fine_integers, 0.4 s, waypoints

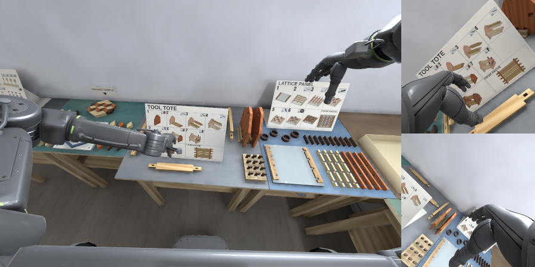R 477 -309 512, 0 0 -100, 100 0 0, 81, tips 13 -10 103, 18 89 104, 3 90 105, -11 90 102, -24 88 86. L 483 137 193, 0 0 -100, -100 4 0, 57, tips 13 -5 105, 20 -74 106, 5 -74 105, -9 -34 55, -18 -33 50. Base. Camera 130 0 740, 63 1 -78, 2 -100 0
47740,-30939,51195,-22192,-22199,0,8060,1252,-1035,10329,1775,8898,10427,330,8962,10528,-1056,8990,10218,-2363,8785,8575,48315,13725,19333,21737,-22668,32,5668,1274,-493,10460,1978,-7407,10557,535,-7434,10528,-856,-3412,5503,-1756,-3251,4986,0,0,0

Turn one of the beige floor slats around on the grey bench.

47747,-30905,51208,-22201,-22204,2,8060,1252,-1034,10329,1776,8898,10428,330,8961,10528,-1056,8989,10218,-2363,8785,8576,48319,14959,2091,21546,-22926,69,5719,1287,-470,10460,1975,-7421,10556,534,-7500,10527,-861,-3420,5493,-1767,-3291,4942,0,0,0
